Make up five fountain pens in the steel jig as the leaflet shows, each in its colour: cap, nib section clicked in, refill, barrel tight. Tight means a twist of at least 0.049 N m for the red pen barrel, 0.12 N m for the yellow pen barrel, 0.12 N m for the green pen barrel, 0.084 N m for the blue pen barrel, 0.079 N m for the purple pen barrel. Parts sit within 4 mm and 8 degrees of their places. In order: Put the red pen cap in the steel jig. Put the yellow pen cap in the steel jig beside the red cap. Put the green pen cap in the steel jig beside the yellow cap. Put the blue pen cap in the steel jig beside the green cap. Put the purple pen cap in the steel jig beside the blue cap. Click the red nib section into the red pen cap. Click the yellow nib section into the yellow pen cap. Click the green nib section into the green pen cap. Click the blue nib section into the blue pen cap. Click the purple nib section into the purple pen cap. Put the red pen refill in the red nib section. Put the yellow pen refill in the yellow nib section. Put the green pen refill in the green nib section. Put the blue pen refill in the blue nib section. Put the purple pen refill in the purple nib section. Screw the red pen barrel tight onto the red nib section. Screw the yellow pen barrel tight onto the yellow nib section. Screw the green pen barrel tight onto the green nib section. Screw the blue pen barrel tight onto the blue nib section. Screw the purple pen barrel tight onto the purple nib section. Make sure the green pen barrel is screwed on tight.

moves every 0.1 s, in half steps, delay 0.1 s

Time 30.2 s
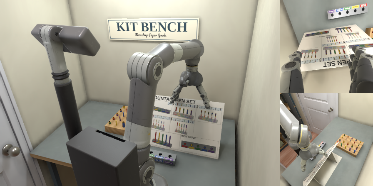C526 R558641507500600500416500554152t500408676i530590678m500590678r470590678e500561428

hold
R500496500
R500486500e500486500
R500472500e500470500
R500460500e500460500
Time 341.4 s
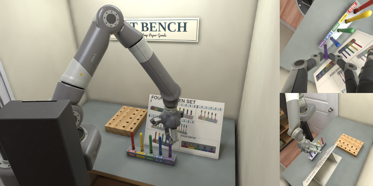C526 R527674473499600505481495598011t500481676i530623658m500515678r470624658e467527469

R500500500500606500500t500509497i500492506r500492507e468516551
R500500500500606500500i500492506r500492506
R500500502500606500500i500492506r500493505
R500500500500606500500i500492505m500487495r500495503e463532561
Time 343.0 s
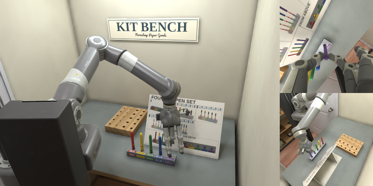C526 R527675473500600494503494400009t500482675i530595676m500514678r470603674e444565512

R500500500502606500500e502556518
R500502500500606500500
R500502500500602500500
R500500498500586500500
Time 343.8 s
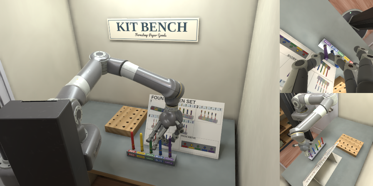C526 R526675473495600499404495472009t500482675i530595676m500514678r470603674e444584518

hold
Rt500506497m500490496r500504498
R500498500t500502499m500497499r500502499
Rt500499500m500501500r500499500
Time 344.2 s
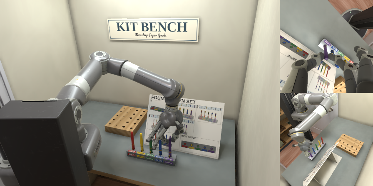C526 R526675473495600499404495472009t500482675i530595676m500514678r470604673e444584518

R500496500500496500500t500498500m500502500r500498501
R500490500500476500500t500497500m500503500
R500486500500450500500t500496500m500504500r500497502
R500488500500422500500t500495500i500514493m500506500r500511493e497456490
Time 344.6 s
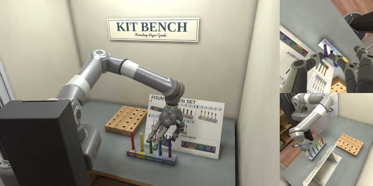C526 R527673473495600498409495459015t500479676i530595676m500517678r470603673e444582517

R500492500500402500500i500520489r500516488e495450488
R498494500500396500500i500522486r500513491e497446484
R498498500500394500500i500515489
R500500500500392500500i500510492m500501500r500511491
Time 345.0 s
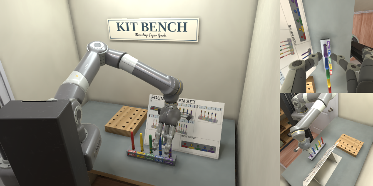C526 R527672473497600495461495408024t500475676i530616664m500523678r470614666e444571515

R500498500500394500500i500506495
R500498500500394500500r500505495e502444474
R500498500500394500500r500503497
R498500500500394500500i500501499
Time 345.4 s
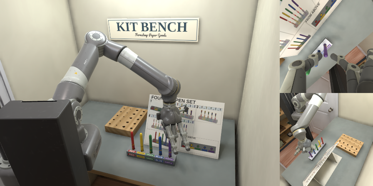C526 R527672473501600495541495409025t500475676i530624658m500523678r470622659e444557509

R498500500500394498500
R500498500500394498500
R500498500500394500500e524446452
R500500498500394500500
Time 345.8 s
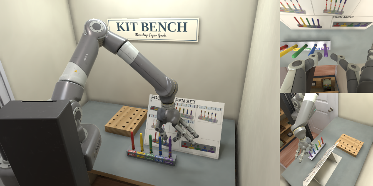C526 R527672473505600498595494469025t500475676i530624657m500523678r470624657e448543499

R500500498500394500500
R500498500500394500500
R500498500500394500500
R500500500500394500500e530470447
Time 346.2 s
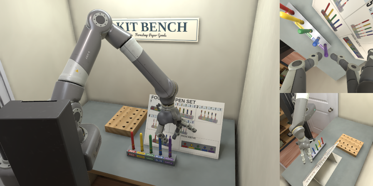C526 R527672473505600502587494549025t500475676i530624657m500523678r470624657e455532486

R500500500500394500500
R500500500500394500500
R500498500500394500500
R500502498500396500500
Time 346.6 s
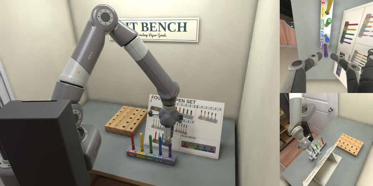C526 R527672473502600505523494597025t500475676i530624657m500523678r470624657e462527474

R500508500500398500500e529498465
R500510500500416500500e524502478
R500510500500438500500
R500506500500466500500
